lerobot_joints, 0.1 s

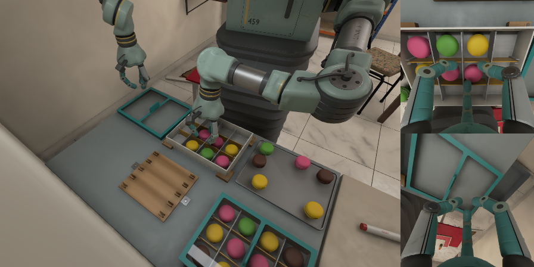R joints 107 83 -115 133 -125 99 -57, 318 -386 119, 0 0 -100, -23 -97 0, 21, tips 0 -19 147, 16 9 146, -16 9 147. L joints 76 1 -94 104 -147 108 -3, 394 -91 47, 13 -3 -99, 31 -95 7, 45, tips 0 31 146, 26 -15 147, -26 -15 146. Torso joints 463. Base. Camera 801 77 553, -60 -28 -75, -40 92 -2
{"right_j1.pos": 107.0, "right_j2.pos": 82.7, "right_j3.pos": -115.5, "right_j4.pos": 133.0, "right_j5.pos": -124.9, "right_j6.pos": 98.6, "right_j7.pos": -56.5, "right_grip.pos": 15, "right_thumb_x.pos": 0.0, "right_thumb_y.pos": -18.7, "right_thumb_z.pos": 146.5, "right_index_x.pos": 16.2, "right_index_y.pos": 9.1, "right_index_z.pos": 146.4, "right_middle_x.pos": -16.4, "right_middle_y.pos": 9.2, "right_middle_z.pos": 146.5, "left_j1.pos": 75.8, "left_j2.pos": 1.2, "left_j3.pos": -94.5, "left_j4.pos": 103.6, "left_j5.pos": -147.3, "left_j6.pos": 108.0, "left_j7.pos": -3.3, "left_grip.pos": 31, "left_thumb_x.pos": 0.0, "left_thumb_y.pos": 30.6, "left_thumb_z.pos": 146.3, "left_index_x.pos": 26.2, "left_index_y.pos": -15.0, "left_index_z.pos": 146.5, "left_middle_x.pos": -26.2, "left_middle_y.pos": -14.9, "left_middle_z.pos": 146.2, "t1.pos": 463.1, "forward.pos": 0.0, "left.pos": 0.0, "turn_left.pos": 0.0}

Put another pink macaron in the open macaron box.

{"right_j1.pos": 107.0, "right_j2.pos": 82.7, "right_j3.pos": -115.5, "right_j4.pos": 132.9, "right_j5.pos": -124.8, "right_j6.pos": 98.6, "right_j7.pos": -56.5, "right_grip.pos": 15, "right_thumb_x.pos": 0.0, "right_thumb_y.pos": -18.8, "right_thumb_z.pos": 146.5, "right_index_x.pos": 16.6, "right_index_y.pos": 9.2, "right_index_z.pos": 146.5, "right_middle_x.pos": -16.8, "right_middle_y.pos": 9.2, "right_middle_z.pos": 146.6, "left_j1.pos": 75.7, "left_j2.pos": 1.0, "left_j3.pos": -94.5, "left_j4.pos": 103.0, "left_j5.pos": -147.3, "left_j6.pos": 107.7, "left_j7.pos": -3.5, "left_grip.pos": 31, "left_thumb_x.pos": 0.0, "left_thumb_y.pos": 30.7, "left_thumb_z.pos": 146.3, "left_index_x.pos": 26.4, "left_index_y.pos": -15.0, "left_index_z.pos": 146.5, "left_middle_x.pos": -26.2, "left_middle_y.pos": -14.9, "left_middle_z.pos": 146.3, "t1.pos": 463.1, "forward.pos": 0.0, "left.pos": 0.0, "turn_left.pos": 0.0}
